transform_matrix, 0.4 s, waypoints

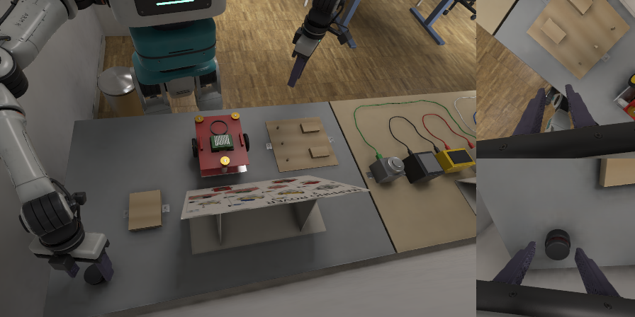R 684 -395 47, 30 -15 -94, 44 90 0, 75. L 340 330 183, 0 0 -100, 62 -78 0, 38. Base. Camera 813 -123 736, -40 25 -88, 37 93 10
right matrix: -0.843 0.444 0.304 0.684 0.418 0.896 -0.150 -0.395 -0.339 0.001 -0.941 0.047; gripper: 0.075
left matrix: 0.783 0.622 0.001 0.340 0.622 -0.783 0.005 0.330 0.003 -0.003 -1.000 0.183; gripper: 0.038
base: 0.000 0.000 0.000

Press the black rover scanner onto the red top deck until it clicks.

right matrix: -0.843 0.443 0.305 0.684 0.417 0.896 -0.150 -0.395 -0.340 0.001 -0.940 0.024
left matrix: 0.784 0.621 -0.001 0.340 0.621 -0.784 0.002 0.330 0.000 -0.002 -1.000 0.183
base: 0.000 0.000 0.001
